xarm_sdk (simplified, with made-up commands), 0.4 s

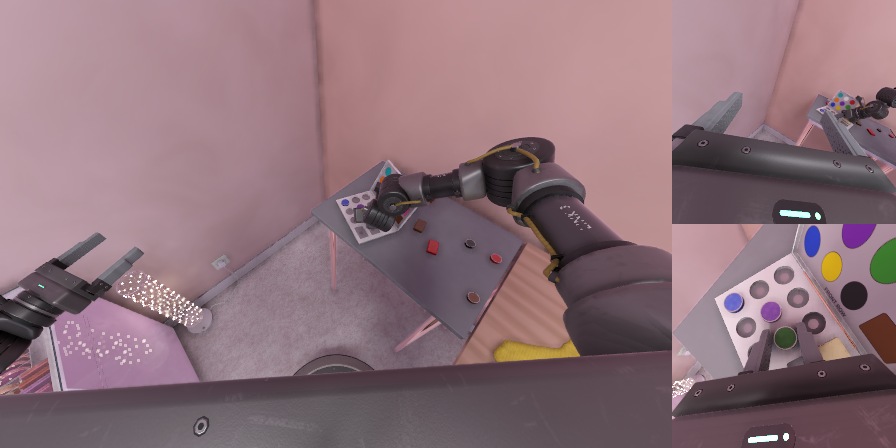R 639 -143 27, 66 0 -75, 0 -100 0, 35. L 391 436 255, 91 -41 -7, -40 -91 9, 110. Camera 125 -4 648, 61 -3 -79, -6 -100 0
right.set_servo_cartesian([638.7, -142.6, 26.9, 179.9, -41.2, 0.2])
right.set_gripper_position(269)
left.set_servo_cartesian([391.4, 435.6, 254.7, 128.7, -83.5, 27.2])
left.set_gripper_position(850)

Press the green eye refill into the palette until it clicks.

right.set_servo_cartesian([638.9, -143.3, 42.2, 179.9, -41.3, 0.1])
right.set_gripper_position(137)
left.set_servo_cartesian([391.5, 435.3, 254.9, 128.7, -83.6, 27.2])
